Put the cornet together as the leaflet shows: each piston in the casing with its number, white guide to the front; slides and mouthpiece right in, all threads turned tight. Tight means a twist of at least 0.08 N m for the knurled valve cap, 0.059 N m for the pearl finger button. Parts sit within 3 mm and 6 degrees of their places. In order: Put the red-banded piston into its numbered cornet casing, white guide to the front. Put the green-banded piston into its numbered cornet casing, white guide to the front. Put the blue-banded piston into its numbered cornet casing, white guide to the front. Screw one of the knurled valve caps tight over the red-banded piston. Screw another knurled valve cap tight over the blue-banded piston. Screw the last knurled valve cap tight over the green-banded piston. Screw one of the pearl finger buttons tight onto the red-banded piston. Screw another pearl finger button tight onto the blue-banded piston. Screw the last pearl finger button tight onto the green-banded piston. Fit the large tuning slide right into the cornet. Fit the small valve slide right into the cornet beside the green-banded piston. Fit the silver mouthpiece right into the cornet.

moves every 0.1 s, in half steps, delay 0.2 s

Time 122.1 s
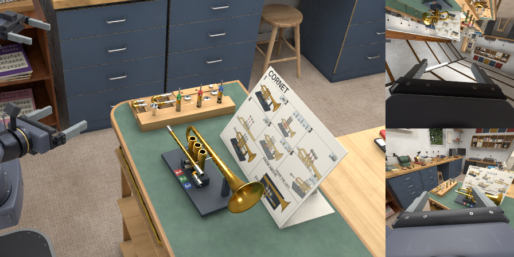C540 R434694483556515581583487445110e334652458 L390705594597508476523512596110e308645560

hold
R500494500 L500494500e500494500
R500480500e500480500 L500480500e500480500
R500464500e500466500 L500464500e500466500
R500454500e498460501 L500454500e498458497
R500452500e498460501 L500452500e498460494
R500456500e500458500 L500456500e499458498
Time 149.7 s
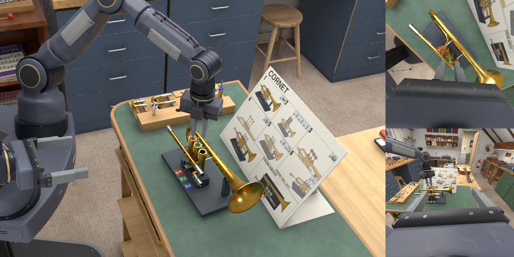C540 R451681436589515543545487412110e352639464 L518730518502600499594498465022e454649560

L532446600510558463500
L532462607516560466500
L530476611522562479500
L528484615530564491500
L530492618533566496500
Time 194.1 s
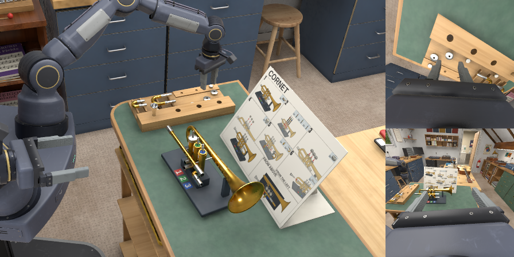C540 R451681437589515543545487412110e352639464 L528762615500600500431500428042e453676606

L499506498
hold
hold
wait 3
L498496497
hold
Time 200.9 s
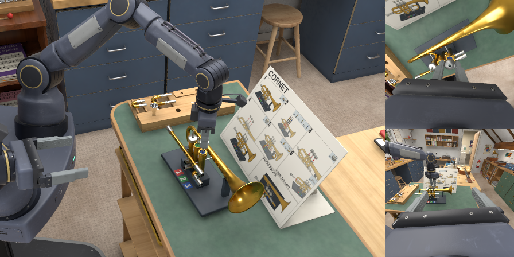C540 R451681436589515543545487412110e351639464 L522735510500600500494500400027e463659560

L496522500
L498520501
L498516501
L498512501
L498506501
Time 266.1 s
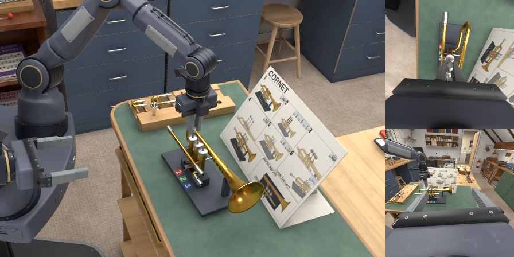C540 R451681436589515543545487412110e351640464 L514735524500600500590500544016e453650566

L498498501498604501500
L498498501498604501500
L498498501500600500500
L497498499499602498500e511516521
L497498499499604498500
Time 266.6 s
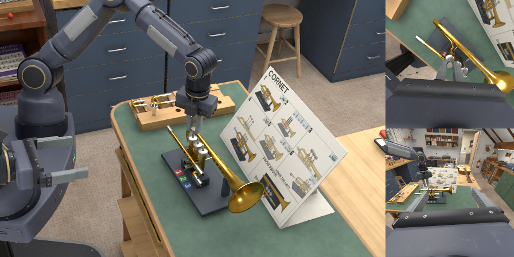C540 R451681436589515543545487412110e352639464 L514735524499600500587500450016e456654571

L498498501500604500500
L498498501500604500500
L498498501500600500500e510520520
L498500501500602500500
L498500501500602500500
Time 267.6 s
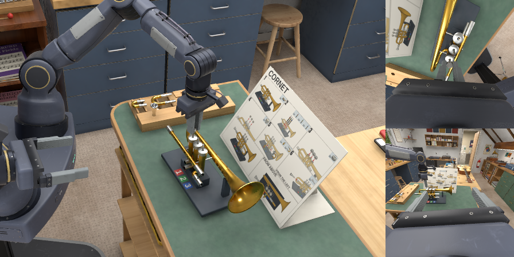C540 R451681436589515543545487412110e352639464 L514735524500600500422500438016e461664580

L498498501500602500500
L498500501500604500500
L497500499502604499500e509522511
L497500499501602497500
L498498501500602500500
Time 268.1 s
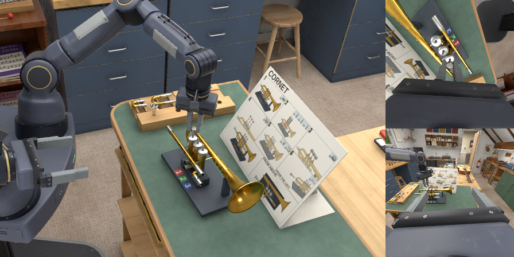C540 R451681436589515543545487412110e352639464 L514735524499600500405500530016e464669584

L500498500500602500500
L499498498500604500500e511524507
L497498499500604500500
L497498499500596500500
L497498499500562500500
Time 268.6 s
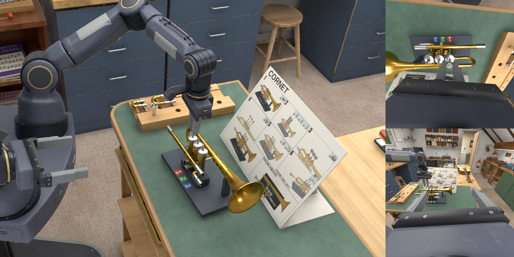C540 R451681436589515543545487412110e352639464 L514735524500600500471500596016e466675586

hold
hold
hold
L497498499500538500500e505514504
L497498499500570500510
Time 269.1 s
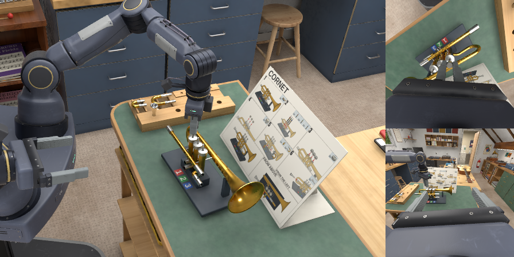C540 R451681436589515543545487412110e352639464 L514735524500600500517500599016e467677586

L498500501500554500507
L498500501500514500500
L498498501500462500500
L497498499500418500500e495486496
L497498499500398500500
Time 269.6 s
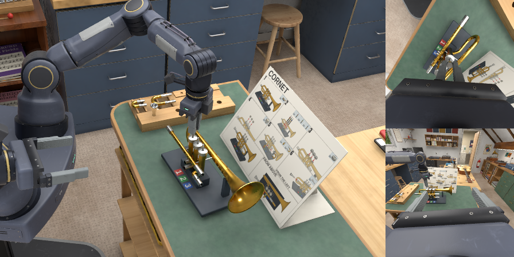C540 R451681436589515543545487412110e352639464 L514735524500600500549500587016e468679587

L497498499500396500500
L498498501500396500500e492482495
L498498501500398500500
L498498501500398500500
L497498499500396500500e490480492
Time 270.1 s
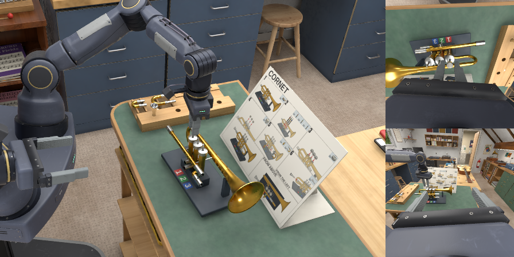C540 R451681436589515543545487412110e352639464 L514735524500600500463500593023e466674586

L497498499501398497500
L497498499502396499500e492482491
L497498499500396500500
L498500501500396500500
L497498502500398500500
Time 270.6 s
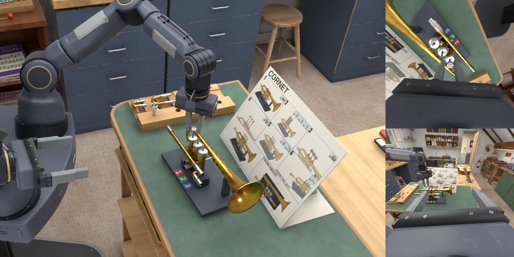C540 R451681436589515543545487412110e352639464 L514735524500600500402500522023e464669583

L497498502500398500500e490484492
L497498499499400498500
L498498501499398498500
L497498499500398500500
L497498499500398500500e494486487
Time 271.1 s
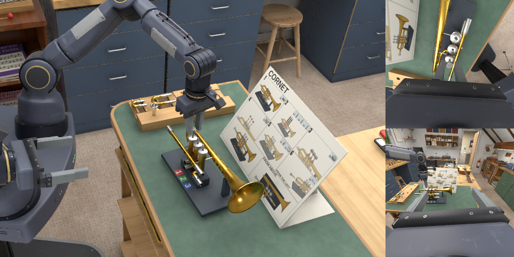C540 R451681436589515543545487412110e352639464 L514735524500600500427500431023e461663580

L498498501500398500500
L498498501500398500500
L497498499500394500500
L498498501499398498500
L498498501499398498500e490486488
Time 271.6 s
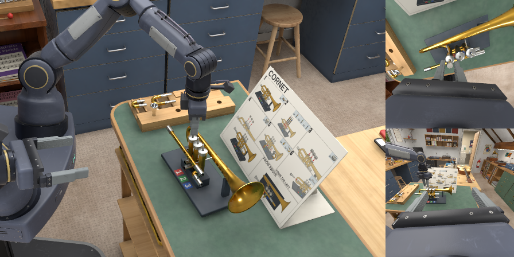C540 R451681436589515543545487412110e352639464 L514735524500600500516500401023e458658576

L497498499500398500500
L498498501500396500500
L498498501500398500500
L496498500500396500500e491488486
L497498499499404498485
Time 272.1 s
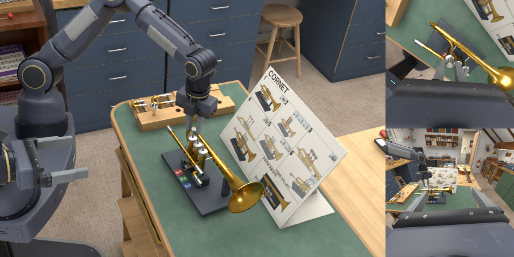C540 R451681436589515543545487412110e352639464 L514735524500600500591500458023e456654571

L498498501499444498500
L498498501500490500500
L498498501500542500500
L498500501500582500500
L498500501500598500500e512516519
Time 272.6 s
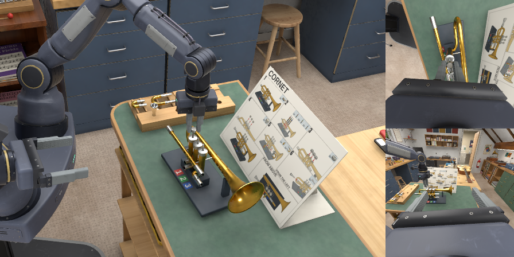C540 R451681436589515543545487412110e352639464 L514735524500600500598500520016e454651568

L498500501500602500500
L498500501500604500500
L498500501502604499500e512516519
L498500501502602499500
L498500501500602500500
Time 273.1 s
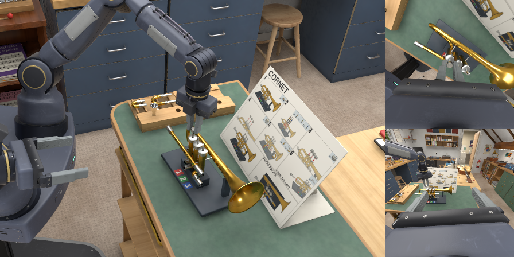C540 R451681436589515543545487412110e352639464 L514735524500600500577500437016e456655572

L497498499500602500500
L497498499500602500500e512520519
L497498499500602500500
L498500501500600500500
L498500501500602500500
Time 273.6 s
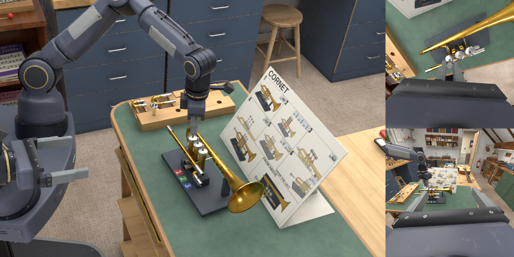C540 R451681436589515543545487412110e352639464 L514735524500600500491500400016e459659577

L497498499500602500500e511524514
L497498499500604500500
L498498501500604500500
L498498501500600500500
L498498501500602500500e512522511
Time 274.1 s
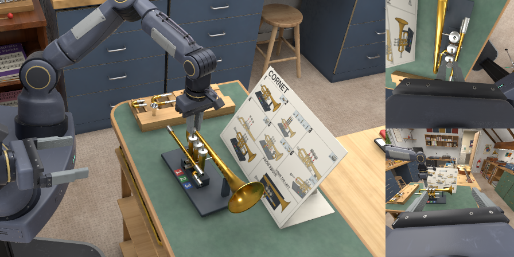C540 R451681436589515543545487412110e351640464 L514735524500600500413500451016e462665581

L497500499500602500500
L497500499500604500500
L497498499500604500500e511524510
L498498501500600500500
L498498501499602498500
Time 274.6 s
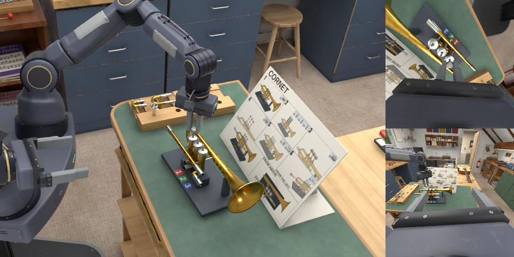C540 R451681436589515543545487412110e352639464 L514735524500600500411500545016e464670584

L498498501499602498500e508520509
L497498499500602500500
L497500499500602500500
L497500499500604500500e509524506
L497498499500596500500
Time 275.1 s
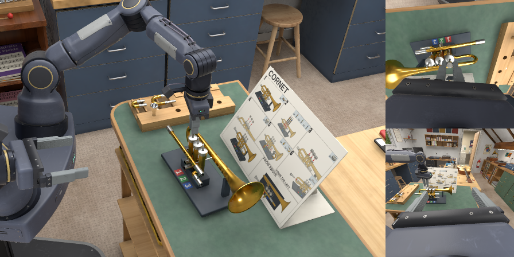C540 R451681436589515543545487412110e352639464 L514735524500600500485500599016e467676586

L498498501500558500500
L498498501500518500500
hold
hold
L497498499500502500510
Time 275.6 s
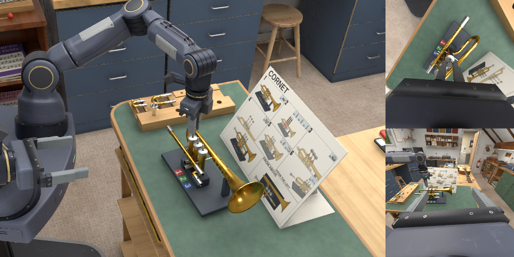C540 R451681436589515543545487412110e351639464 L514735524500600500549500587016e468679587

L497498499500498500508
L497498499500460500500
L498498501500418500500e496488498
L498498501502400499500
L498500501502398499500
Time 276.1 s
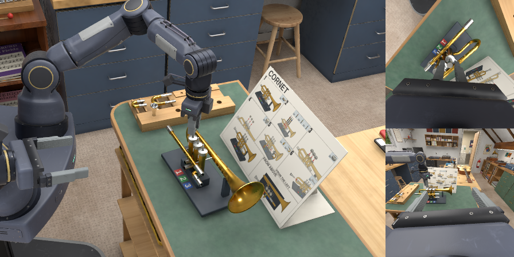C540 R451681436589515543545487412110e351639464 L514735524500600500530500595024e468679587

L497500499499398498500e492482495
L498498501499400498500
L498498501500396500500
L497498499500398500500e494482490
L497498499500400500500
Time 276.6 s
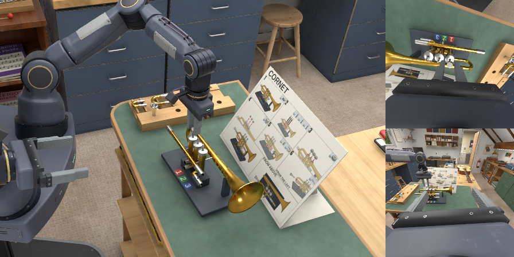C540 R451681436589515543545487412110e352639464 L514735524500600500438500578024e466673586

L498498501500396500500
L498496501500396500500e491480489
L497498499500396500500
L497498499500396500500
L497498499499396498500e491480489
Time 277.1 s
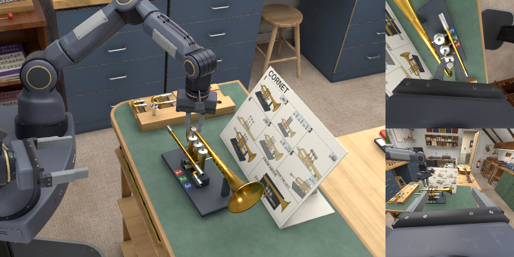C540 R451681436589515543545487412110e351639464 L514735524500600500400500494024e463668583

L498498501499396498500
L498498501500396500500
L497498499500398500500e491484486
L497498499500398500500
L497498502500398500500
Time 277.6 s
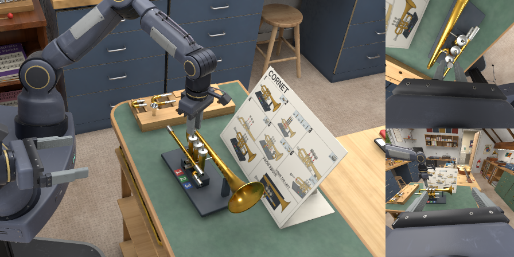C540 R451681436589515543545487412110e352639464 L514735524500600500450500413024e460662579

L498498501500400500500
L497498499500398500500e493486488
L498498501500398500500
L498500501499396498500
L498498501499398498500
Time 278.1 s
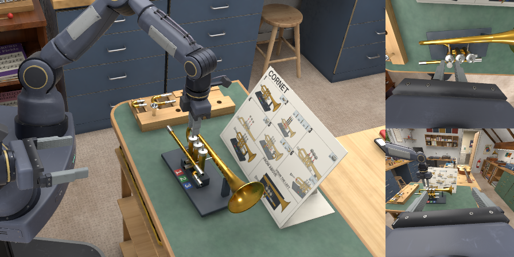C540 R451681436589515543545487412110e351639464 L514735524500600500543500410024e458658575

L497498499500398500500
L497498499500398500500e492488484
L498498501500398500500
L498498501500404500484
L497498499500440500500
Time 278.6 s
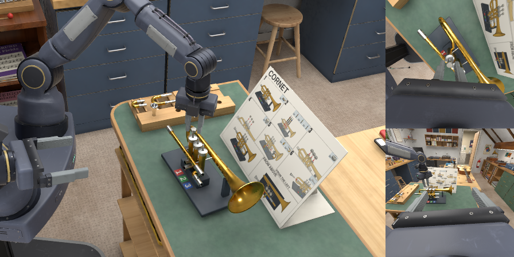C540 R451681436589515543545487412110e352639464 L514735524500600500599500485024e455653570

L497498499500488500500
L497498502500542500500
L498498501500582500500e508512521
L498500501500600500500
L498500501500600500500
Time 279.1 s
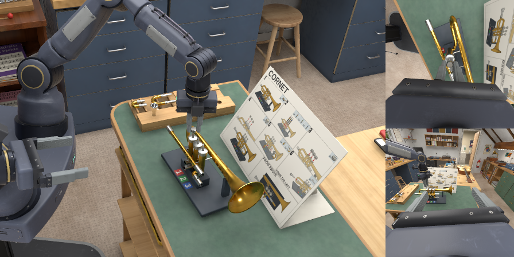C540 R451681436589515543545487412110e352639464 L514735524500600500600500498016e454652568

L498500501500600500500
L498500501500604500500e511518521
L498500501500602500500
L498500501500602500500
L498500501500600500500e509518518
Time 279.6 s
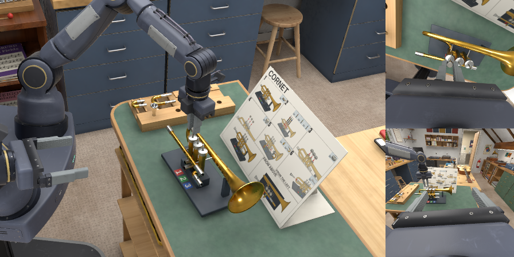C540 R451681436589515543545487412110e352639464 L514735524500600500555500416016e457656574

L498500501500604500500
L500500500500602500500
L499500498500604500500e511520514
L499500498500602500500
L499500498500602500500
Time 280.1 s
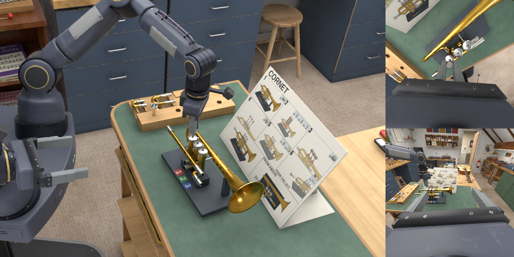C540 R451681436589515543545487412110e352639464 L514735524500600500463500407016e460660578

L499498498500602500500e510522515
L497498499499602498500
L499498498499604498500
L499498498500602500500e512522511
L499500498500602500500
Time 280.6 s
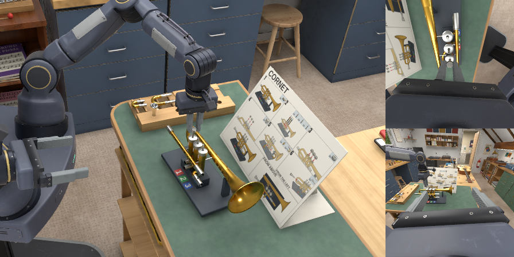C540 R451681436589515543545487412110e352639464 L514735524500600500402500479016e462666582

L497500499500600500500
L497500499500602500500e509522511
L497498499500604500500
L497498499500604500500
L497498499500600500500e508524509
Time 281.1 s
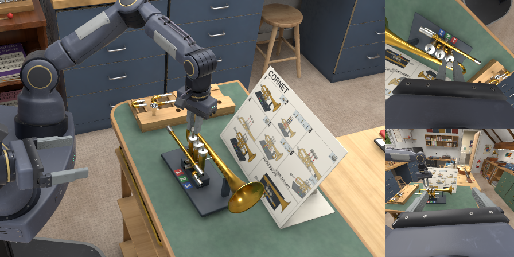C540 R451681436589515543545487412110e352639464 L514735524500600500427500568016e465671585

L497498499500602500500
L497498499500600500500
L497498499498582501500
L497498499498560501500e507516503
L498500501500534500500
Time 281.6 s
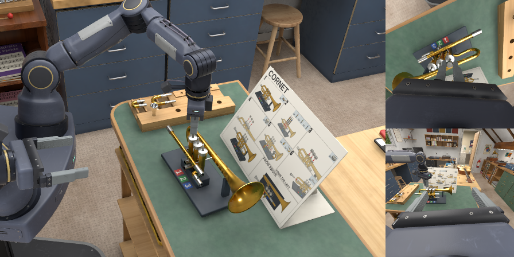C540 R451681436589515543545487412110e351639464 L514735524500600500511500599016e467677586

hold
L498500501500502500500
hold
hold
L498498501500522500500
L497498499500540500500
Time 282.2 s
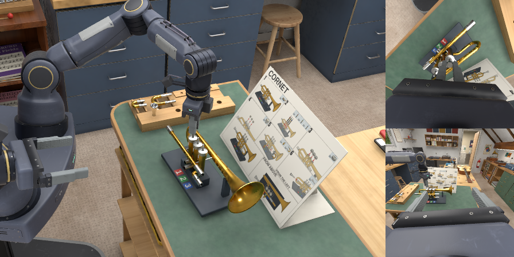C540 R451681436589515543545487412110e352639464 L514735524500600500532500595015e468679587

L497498499500530500500
hold
hold
hold
hold
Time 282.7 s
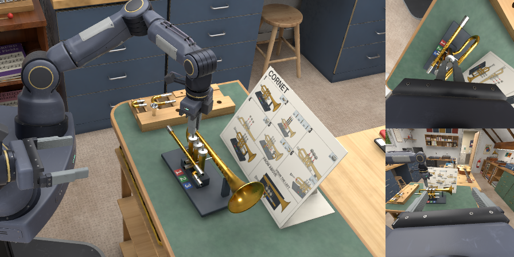C540 R451681436589515543545487412110e351639464 L514735524499600500550500587016e468680587

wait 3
L497500499500482500500
L497500499499466498510
L497500499499474498507e500498500
hold
L497500499500498500500
hold
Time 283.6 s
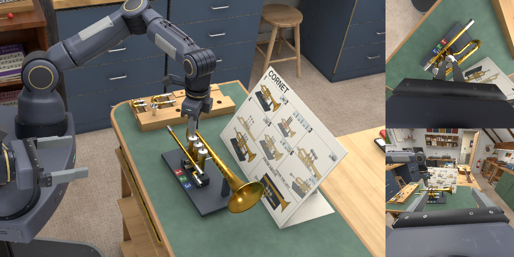C540 R451681436589515543545487412110e352639464 L514735524500600500535500594016e468679587

hold
hold
hold
L498466501500496500500
L499436510501488497500
L502434541497470488500e464464532
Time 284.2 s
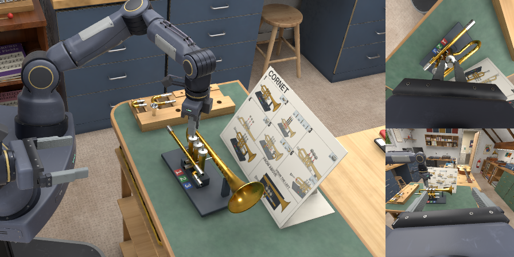C540 R451681436589515543545487412110e352639464 L514735524500600500534500594023e468679587

L504454578493450478500e441464568
L508478595489440471500e423462580
L508494599489436467500e413464576
L507508597488434470500e416470565
L505514598486432478500e425476550
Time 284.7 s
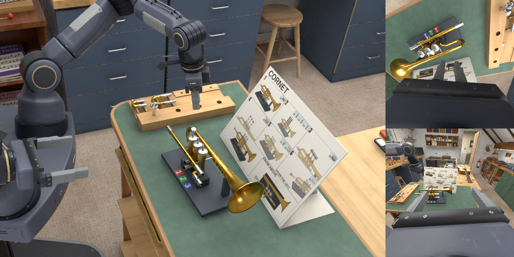C540 R451681437589515543545487412110e352639464 L515723541518598498494504600023e455669598

L503520598485430488500e438482537
L501526599485428495500e451488527
L500530594485430498500e462494522
L499534595485428498500e467498519
L499538593485428498500e473502517
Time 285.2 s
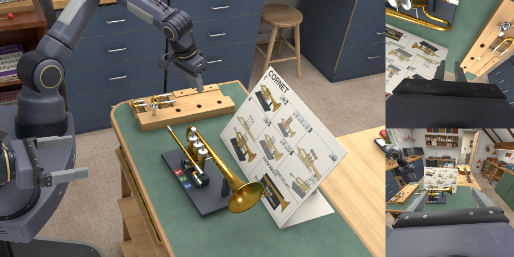C540 R451681436589515543545487412110e352639464 L517728567532595503436519574023e436663611

L498542591483428499506
L497548585482432509500
L494556580481432519500
L493564571482436528500
L491570560481440531500e541558517
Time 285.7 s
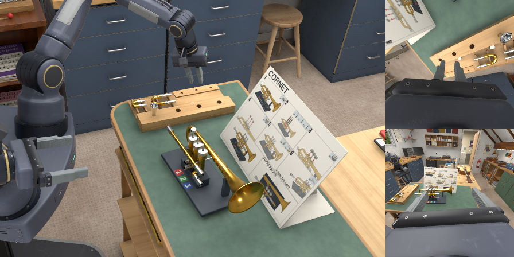C540 R451681437589515543545487412110e351640464 L516740592524597508404523514023e430665616

L493580545485444526500e538562516
L493586530490450518500e535556511
L496570512496472509500e522540505
L497548502e512526504
L499520498
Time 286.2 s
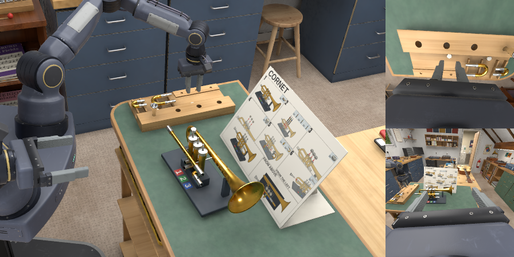C540 R451681437589515543545487412110e352639464 L514762605500600499407500462029e440679619

L497504499
hold
hold
hold
hold
hold
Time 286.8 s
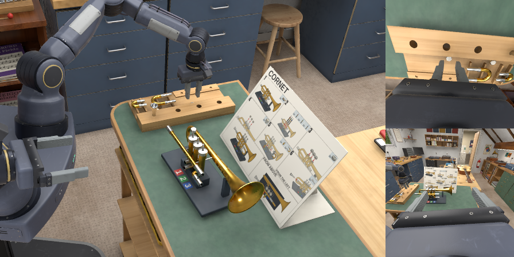C540 R451681437589515543545487412110e352639464 L514766605500600500408500462029e442683620

L499498498
hold
L499498498
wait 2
L499508498
L499518498
L499526498
L499528498
L497524499
L497518499
